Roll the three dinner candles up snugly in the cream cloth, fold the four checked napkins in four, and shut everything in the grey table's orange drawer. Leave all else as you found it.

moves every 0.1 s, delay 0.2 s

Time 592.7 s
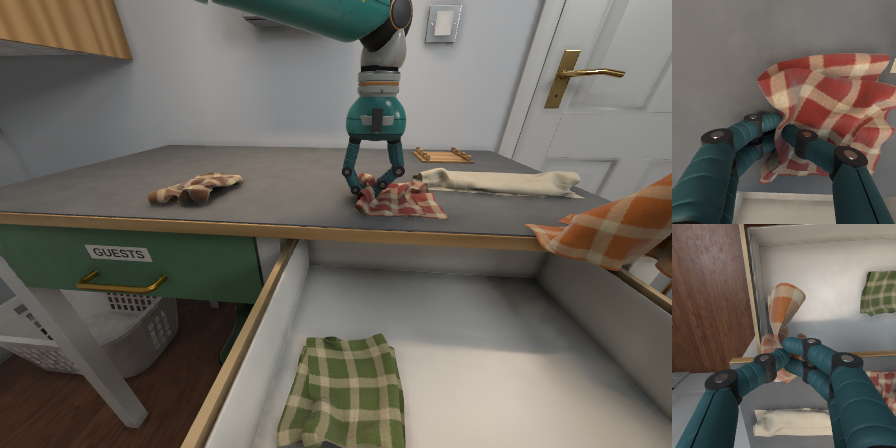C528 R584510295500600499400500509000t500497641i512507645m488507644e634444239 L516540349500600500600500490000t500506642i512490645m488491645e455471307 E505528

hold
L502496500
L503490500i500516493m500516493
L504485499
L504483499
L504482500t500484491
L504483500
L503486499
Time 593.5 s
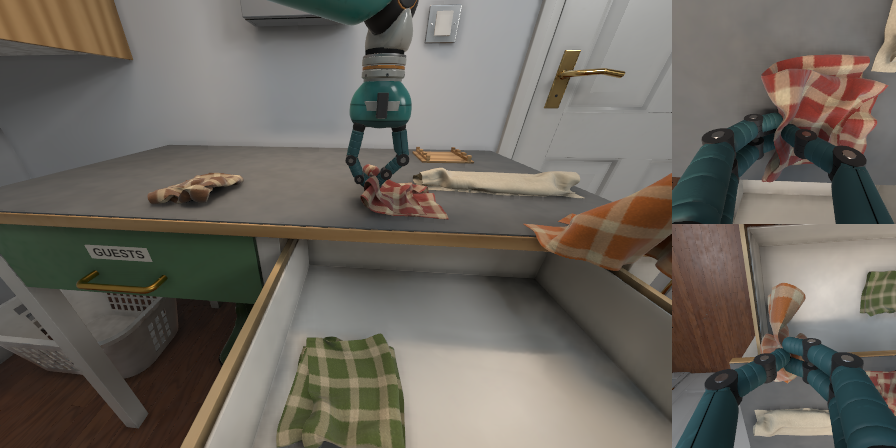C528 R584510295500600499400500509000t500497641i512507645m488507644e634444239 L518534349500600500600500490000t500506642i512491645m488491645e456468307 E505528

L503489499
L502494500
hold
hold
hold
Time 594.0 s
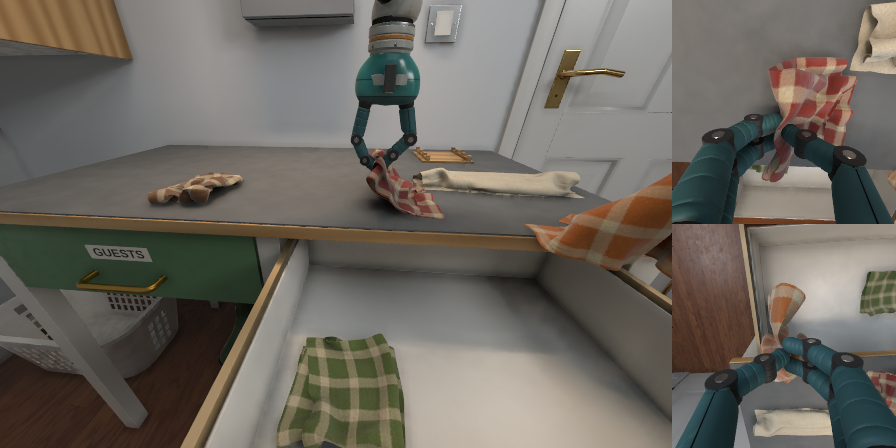C528 R584510295500600499400500509000t500497641i512507645m488507644e634444239 L520527349500600500600500490000t500506642i512491645m488491645e458464307 E505528

hold
L501496499
L502490499
L504486499
L505484499
L505483499
L505483499
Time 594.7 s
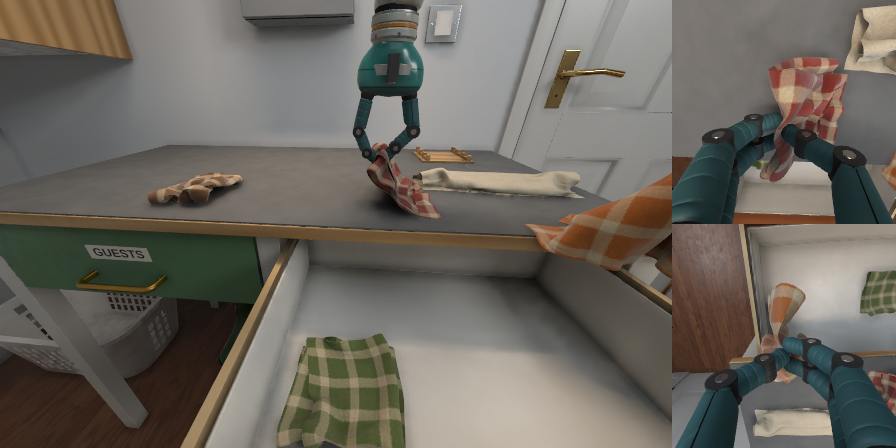C528 R584510295500600499400500509000t500497641i512507645m488507644e634444239 L520524349500600500600500490000t500506642i512491645m488491645e458462307 E505528

L505483499
L503483499
L502483499500499500500
L502484498500498500500
L502484497500497500500
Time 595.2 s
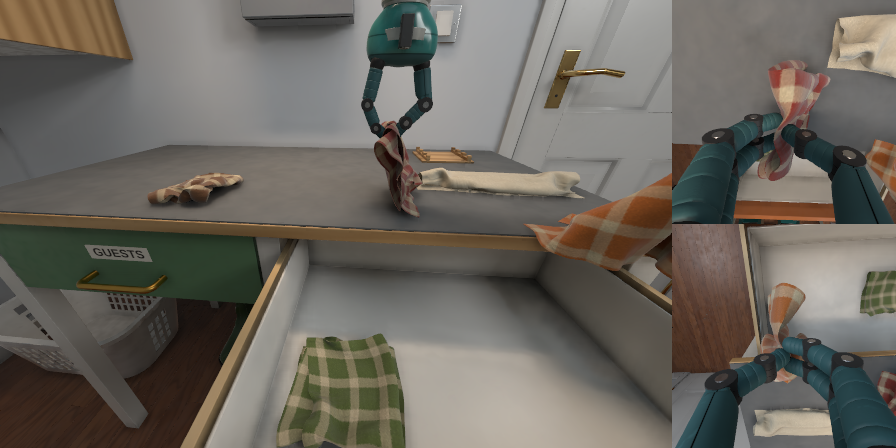C528 R584510295500600499400500509000t500497641i512507645m488507644e634444239 L523515348500600500600500490000t500506642i512491645m488491645e461457306 E505528

L502483497500496500500
L501484497500495500500
L501486497500495500500
L501489496500494500500
L502493495500493500500
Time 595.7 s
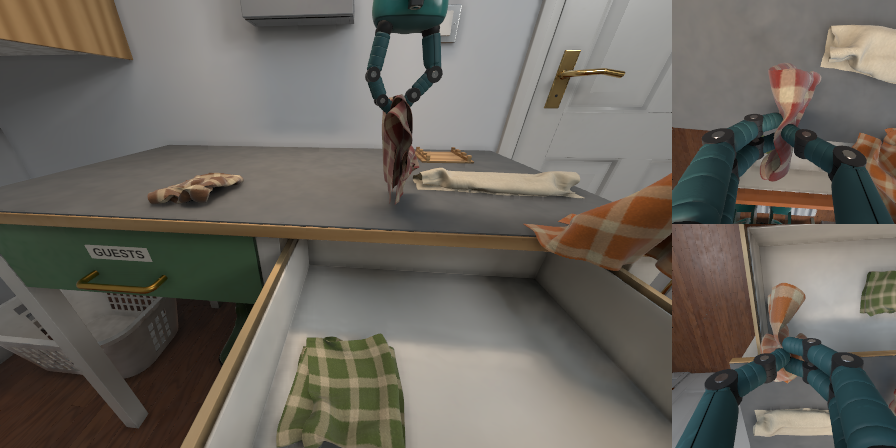C528 R584510295500600499400500509000t500497641i512507645m488507644e634444239 L524506347500600500600500497000t500506642i512491645m488491645e462453305 E505528

L502496494500493500500
L502498493500492500500
L503499491500490500500
L504500490500488500500
L504500488500487500500m500516493
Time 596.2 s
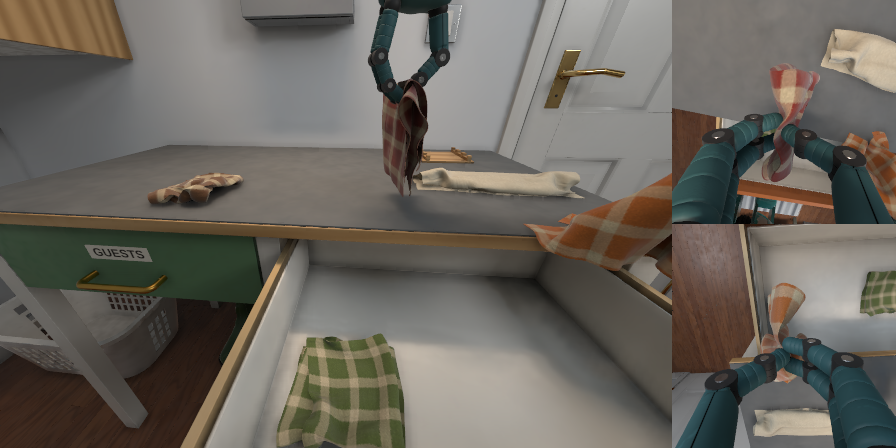C528 R584510295500600499400500509000t500497641i512507645m488507644e634444239 L525502344500600500600500508000t500506642i512491645m488492645e461450305 E505528

L504499485499486500500i500516493
L505499484499485500500
L505499484500485500500t500483491
L505500483500484500500
L506500482500483499500
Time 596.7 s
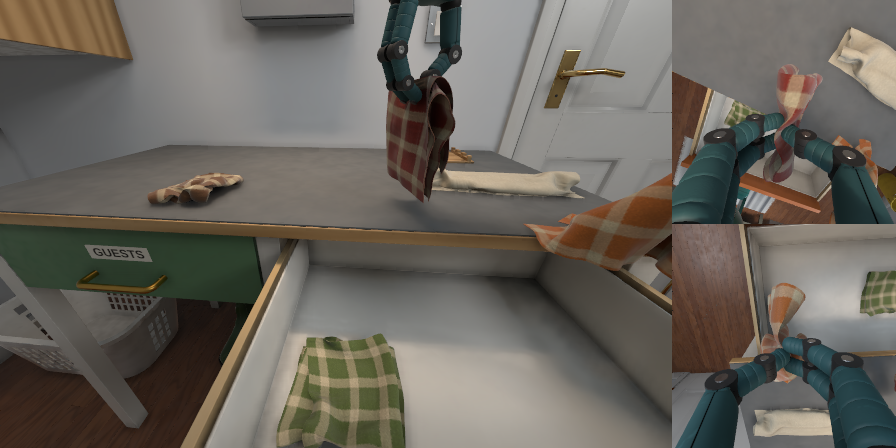C528 R584510295500600499400500509000t500497641i512507645m488507644e634444239 L527502337500600500594500534000t500506642i512492645m488492645e460449305 E505528

L506500482500483499500m500517492e497493499
L506499482500483500500i500516492e499492498
L506499483500484500500t500483490
L506500483499484500500
L506500484499484500500
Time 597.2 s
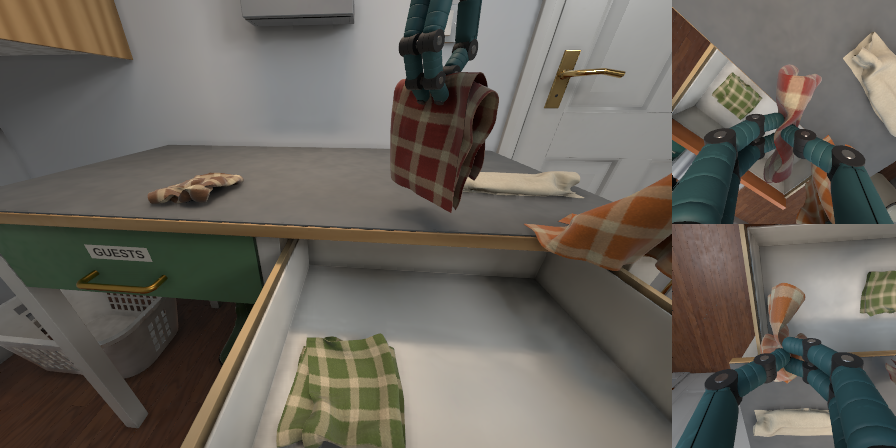C528 R584510295500600499400500509000t500497641i512507645m488507644e634444239 L530501327500600500579500561000t500505642i512492645m488492645e459447305 E505528

L506500485500485500500
L507501485500486500500
L507503485500486500500
L508504485500484500500
L508506485500484500500
